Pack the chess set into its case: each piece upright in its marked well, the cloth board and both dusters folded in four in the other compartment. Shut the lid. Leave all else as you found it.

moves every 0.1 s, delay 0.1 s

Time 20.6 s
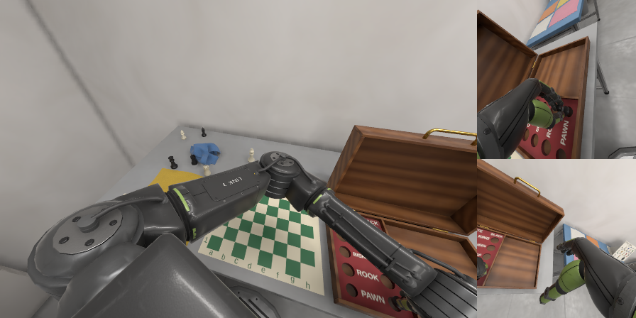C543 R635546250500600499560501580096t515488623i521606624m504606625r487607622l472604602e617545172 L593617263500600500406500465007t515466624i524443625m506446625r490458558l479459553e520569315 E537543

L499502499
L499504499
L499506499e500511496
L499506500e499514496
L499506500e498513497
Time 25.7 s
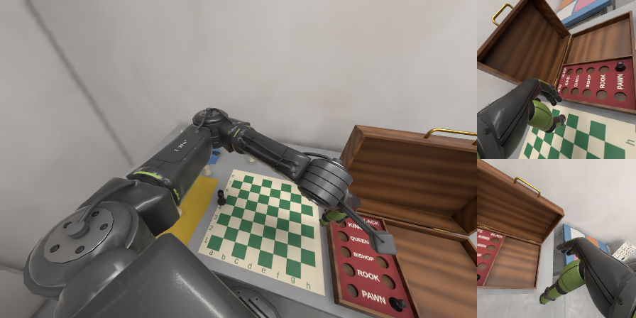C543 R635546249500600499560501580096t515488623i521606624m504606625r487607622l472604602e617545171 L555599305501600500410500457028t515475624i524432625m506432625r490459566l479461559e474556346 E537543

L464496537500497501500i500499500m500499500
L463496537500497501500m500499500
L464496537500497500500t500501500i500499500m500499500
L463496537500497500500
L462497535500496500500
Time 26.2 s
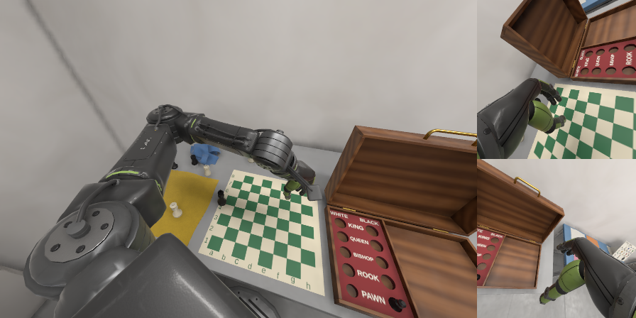C543 R635546249500600499560501580096t515488623i521606624m504606625r487607622l472604602e617545171 L536598325500600500412500452031t515476624i524431625m506430625r490459566l479461559e445556347 E537543

L459497531500493500500e449495487
L455499526500491500500e448493483
L453499525500490500500
L454499524500490500500
L454499524500489501500
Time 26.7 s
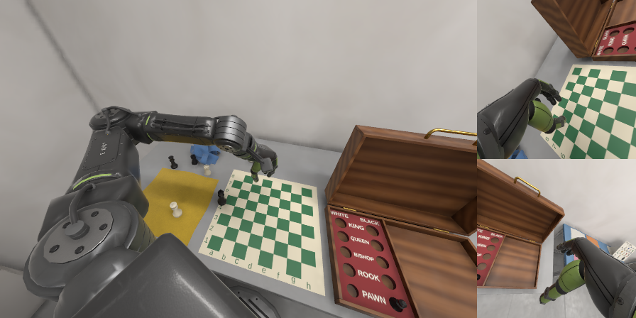C543 R636546249500600499560501580096t515488623i521606624m504606625r487607622l472604602e617545171 L513597340501600500421501439031t514476624i524430625m506430625r490459566l479461559e417554337 E537543

L454500524500489501500
L454499525500490500500
L454499525500490500500
L454499525500489501500
L455500523500489500500
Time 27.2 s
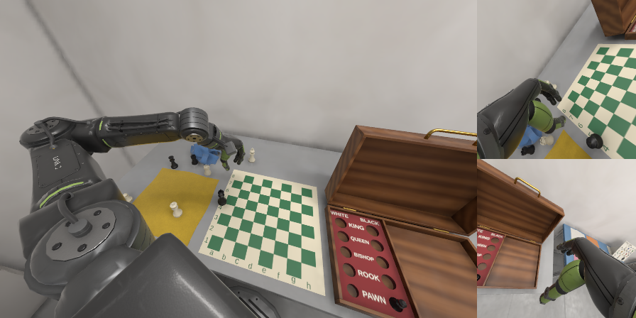C543 R636546249500600499560501580096t515488623i521606624m504606625r487607622l472604602e618545171 L489597353500600500434500425031t514476624i524430625m506430625r490459566l479461559e397552320 E537543

L453500520500490500500
L451500514500490500500
L450501505500491501500e477498460
L450502498500491501500
L449502496500491500500
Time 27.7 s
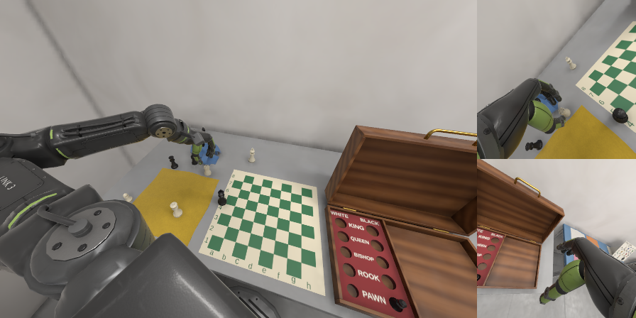C543 R636546249500600499560501580096t515488623i521606624m504606625r487607622l472604602e618545171 L462598359500600500449500414031t514476624i524430625m506430625r490459566l479461559e384550299 E537543

L449502495500491500500
L449502496500491500500
L449502496500491500500e492500456
L449502496500491501500e495501460
L449502496500491501500e498500464
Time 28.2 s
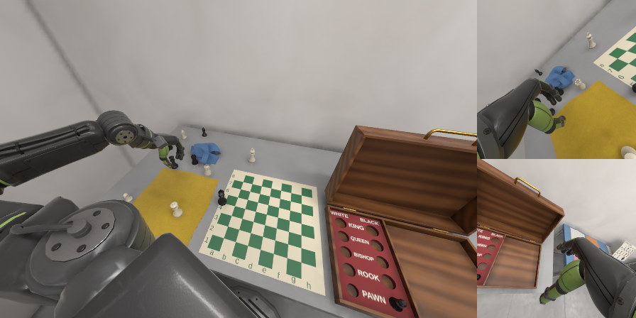C543 R636546249500600499560501580096t515488623i521606624m504606625r487607622l472604602e618545171 L435599357500600500464500407031t514476624i524430625m506430625r490459566l479461559e379549275 E537543

L450502495500492500500e500499466
L453504492499493500500e500501466
L458507485e502503465
L462510479e504505463
L464512475e506507462
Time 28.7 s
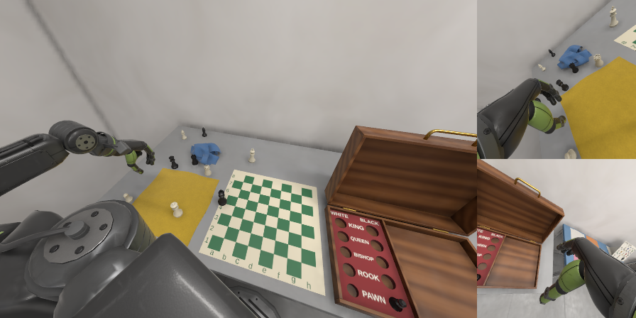C543 R636546249500600499560501580096t515488623i521606624m504606625r487607622l472604602e618545172 L410602350500600500473500404031t514476624i524430625m506430625r490459566l479461559e380550256 E537543

L468512476e507491468
L480509482500501499500e508454486
L488504491e511424507
L492502495e514428518
L492502496500499501500e515446519
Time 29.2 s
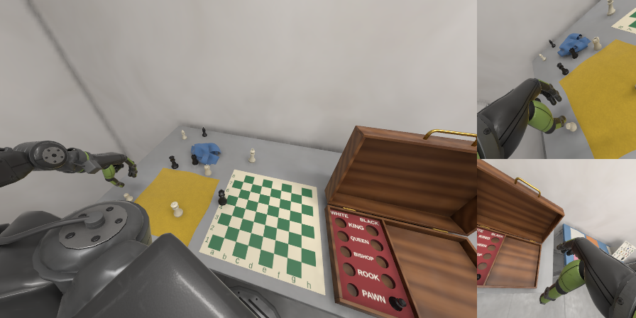C543 R636546250500600499560501580096t515488623i521606624m504606625r487607622l472604602e618545172 L399606342501600500472500404031t514476624i524430625m506430625r490459566l479461559e385526252 E537543

L492502495e513463516
L491502494e510474513
L491502494e508482510
L492503495e506487509
L493506496e503493507
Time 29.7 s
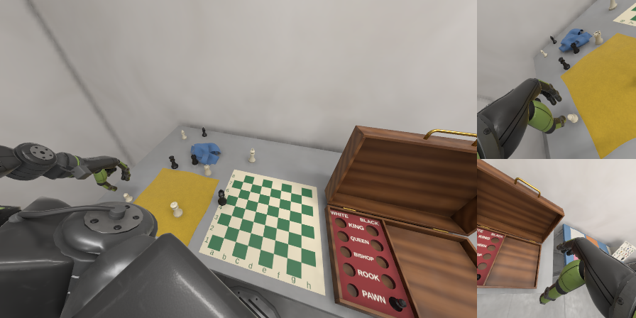C543 R636546249500600499560501580096t515488623i521606624m504606625r487607622l472604602e618545172 L394608339500600500473500404031t514476624i524430625m506430625r490459566l479461559e390512259 E537543

L495514497e496506504
L497522498e491516502
L500521500e491516502
L501514501e494511502
L501506501e497505502
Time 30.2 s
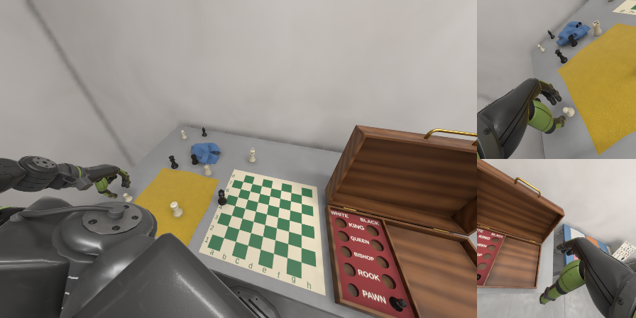C543 R636546249500600499560501580096t515488623i521606624m504606625r487607622l472604602e618545172 L393616338501600500473501404031t514476624i524430625m506430625r490459566l479461559e387518260 E537543

Le499501501
hold
hold
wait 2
L502500501
hold
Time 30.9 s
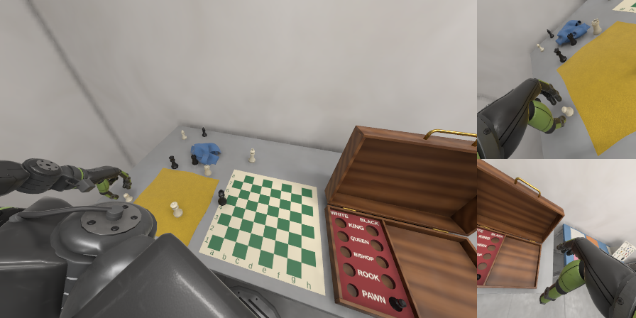C543 R636546249500600499560501580096t515488623i521606624m504606625r487607622l472604602e618545172 L393617338501600500473501404031t514476624i524430625m506430625r490459566l479461559e387518260 E537543

L502500501
hold
hold
L500502502t501499500i500501500m500501500
L499504503t501496499i499501500m500502499r500500499e498505501
L499507503t500498500i500502500m500502500r500501500e496509501
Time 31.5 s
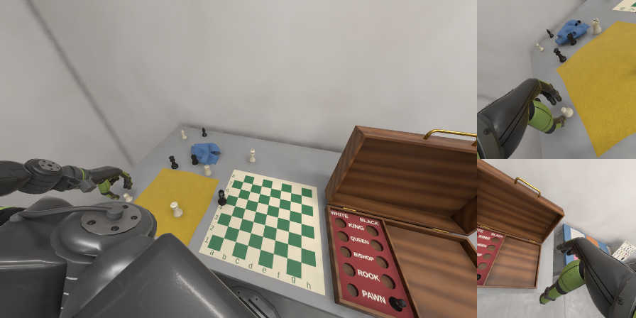C543 R636546249500600499560501580096t515488623i521606624m504606625r487607622l472604602e618545172 L393618338500600500473501404029t515475624i524431625m506431625r490459566l479461559e386519261 E537543

L500510503t500497500i500501500m500502500r500500499e496508504
L501512502t500493499i500503500m500503499r500500497l500500498e495510503
L500512501t500501500i500500501m500499500r499500500l500500501e496510502
L500509501i500499500m500499500r500500501l500500501e497507502
L501506501t500504501i500499500e498504502
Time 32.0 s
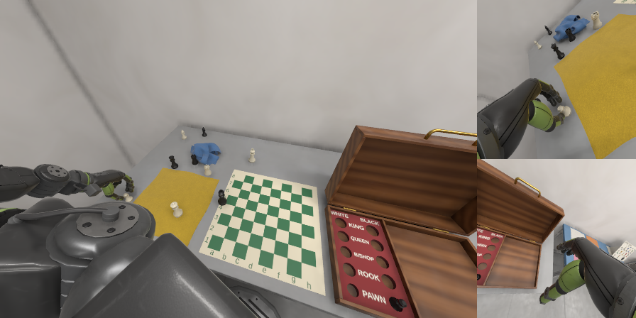C543 R636546249500600499560501580096t515488623i521606624m504606625r487607622l472604602e618545172 L392624339501600500473500404025t515473624i524432626m506432625r490460565l478461559e384524262 E537543

Le499502501
L501501500
hold
hold
Lt500494500i500505500m500504500
hold
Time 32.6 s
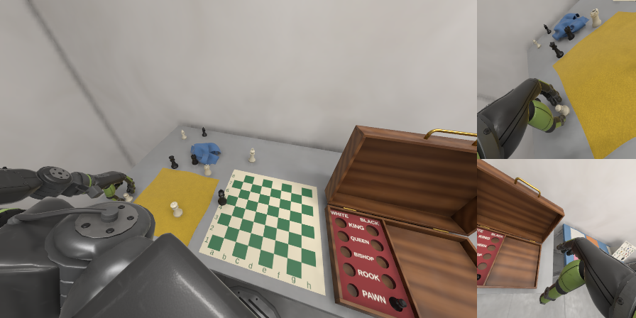C543 R636546249500600499560501580096t515488623i521606624m504606625r487607622l472604602e618545172 L393625339501600500473500404027t515474624i524432625m506433625r490460566l478461560e384525262 E537543

Lt500495500i500505500m500504500
Lt500495500i500505500m500504500
Lt500496500i500505500m500504500
Lt500495500i500506500m500504500
Lt500501499i500500499m500504500
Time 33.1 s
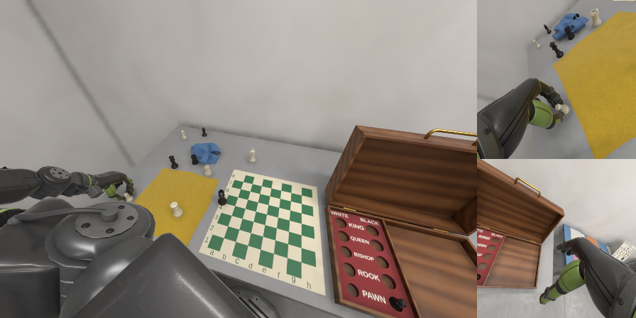C543 R636546249500600499560501580096t515488623i521606624m504606625r487607622l472604602e618545172 L392625339501600500473501404013t515467625i524439626m506440625r490460566l478461560e384525262 E537543

Lt500501499m500504500
Li499500499m500505500
Lm500505500
Li500499500m500505500
L501499501t501497500i500501500m500500499
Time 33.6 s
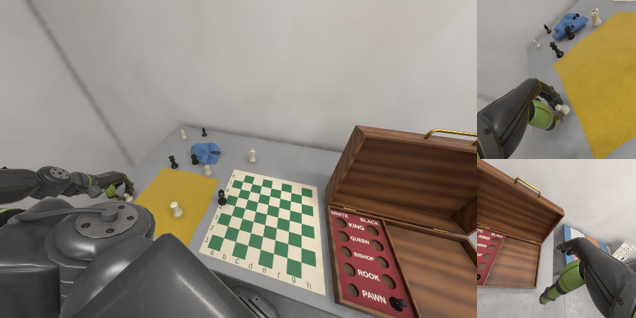C543 R636546249500600499560501580096t515488623i521606624m504606625r487607622l472604602e618545172 L392625339500600500473500404011t515469624i524439625m506446625r490460566l478461560e384525262 E537543

Lt501494499i500502500m500500499r500500498l501500498
Lt500495499m500500499r500500497
Li499503499l501500497
Li499504499m500501500r500500497
Lr500499498l500499498
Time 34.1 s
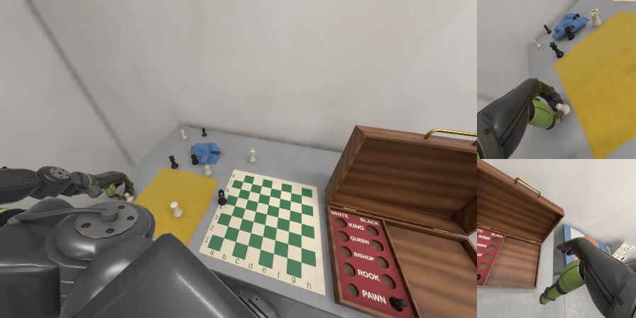C543 R636546249500600499560501580096t515488623i521606624m504606625r487607622l472604602e618545172 L393625339501600500473500404008t514466624i524439626m506447624r490460563l479461557e384525262 E537543

Lt501497499m500501500
Lt501496499r499499499l500499499
L500499501t502495499i499504499m500501500r499499498l500500499
L500494501l500500498
L501487501m500502500
L501479500t501494498i500505498m500502499r500500499
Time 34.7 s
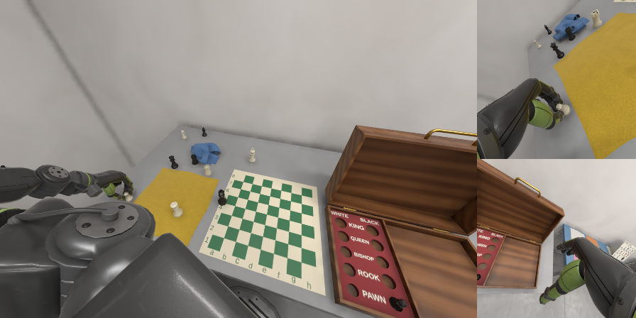C543 R636546249500600499560501580096t515488623i521606624m504606625r487607622l472604602e618545172 L392622339500600500473501404007t515466624i523439626m506449625r490458559l478460554e385523262 E537543

L501474500
L501472501
L502473504500501500500t501494499i499506499r500499499l500499499
L506479519499506500500
L510486534499513500500e491513519
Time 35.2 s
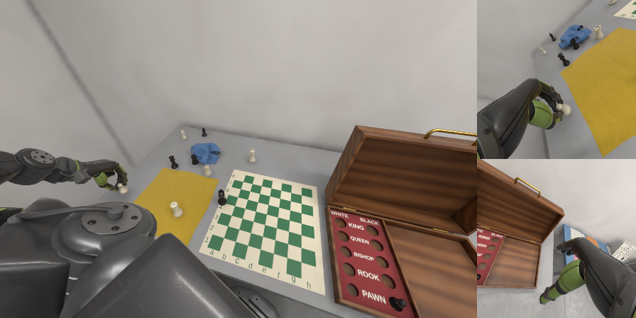C543 R636546250500600499560501580096t515488623i521606624m504606625r487607622l472604602e618545172 L393609342500600500470500405005t515465624i524440626m506450624r490458558l478459553e388516260 E537543

L512490542500516500500m500501500r500500499
L511489543501516500500t502494498i499506498m500502500
L512489542500516500500t502493498r500500499l501500499
L514489541500516500500r500499499
L524491534500514500500i498507498l500499499
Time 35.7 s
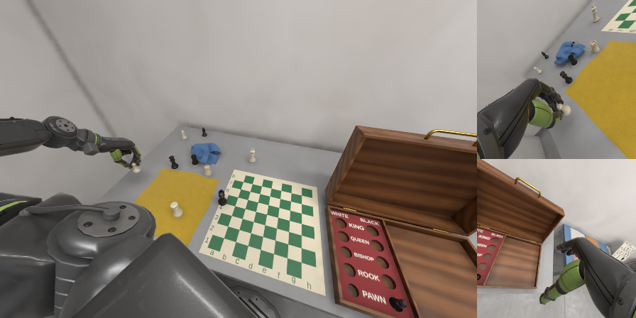C543 R636546249500600499560501580096t515488623i521606624m504606625r487607622l472604602e618545171 L400604364501600500443500418003t515464624i524441626m506452624r490457557l479459552e383527277 E537543

L535494525501513501500r500499499
L543497517501512501500
L548499513501512500500e506500526
L550499512500511500500e507501527
L550499512500511500500e507506528
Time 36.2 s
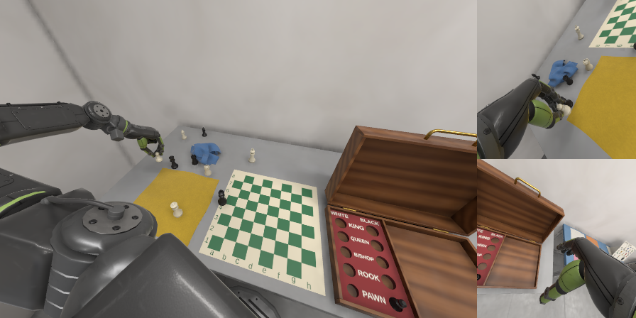C543 R636546249500600499560501580096t515488623i521606624m504606625r487607622l472604602e618545171 L422602374500600500426500433003t515464624i524441626m506452624r490457556l478458551e385529291 E537543

L549499512500511500500
L550499512500511500500
L550499513500511499500
L550499510501511499500
L548499499501508500500
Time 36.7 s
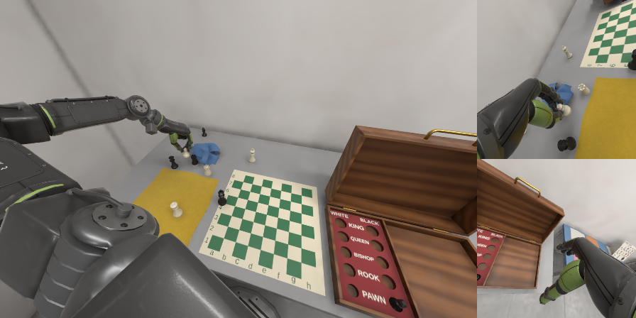C543 R636546249500600499560501580096t515488623i521606624m504606625r487607622l472604602e618545171 L449602380500600500413500450003t515464624i524441626m506452624r490457556l478458551e390537307 E537543

L547499487500504500500
L547499481500502500500
L547499479501503500500
L547499480501503499500
L547499480500503499500
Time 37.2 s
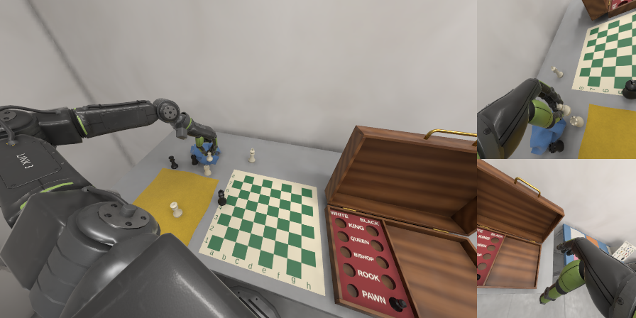C543 R636546249500600499560501580096t515488623i521606624m504606625r487607622l472604602e618545171 L474602371500600501410500456003t515464624i524441626m506452624r490457556l478458551e394544315 E537543

L546499480
L547499480500502500500
L547499481500503500500
L547499479500503500500
L543499475
